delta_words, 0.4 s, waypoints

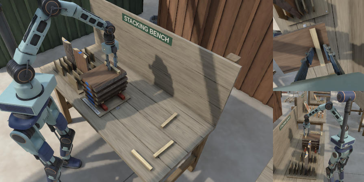R -160 890 1187, 1 100 1, 74 -2 68, 42. Base. Camera 1144, 1 69 72, 100 -1 0

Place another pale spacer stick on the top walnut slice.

R right 1 up 23 near 5 tipaway 0 B500500500
